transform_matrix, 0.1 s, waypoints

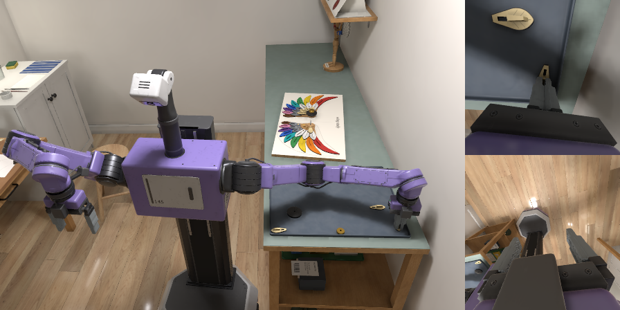R 376 -197 1151, 0 0 -100, 0 -100 0, 94. L 16 787 870, 0 0 -100, 4 100 0, 5. Base. Camera 1000 393 1893, -79 -16 -59, -15 99 -6
right matrix: 1.000 0.002 0.001 0.376 0.002 -1.000 0.002 -0.197 0.001 -0.002 -1.000 1.151; gripper: 0.094
left matrix: -0.999 0.037 0.000 0.016 0.037 0.999 0.002 0.787 0.000 0.002 -1.000 0.870; gripper: 0.005
base: 0.000 0.000 0.000

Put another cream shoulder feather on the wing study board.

right matrix: 1.000 0.002 0.001 0.376 0.002 -1.000 0.002 -0.197 0.001 -0.002 -1.000 1.152
left matrix: -0.999 0.038 -0.001 0.016 0.038 0.999 0.003 0.787 0.001 0.003 -1.000 0.880; gripper: 0.000
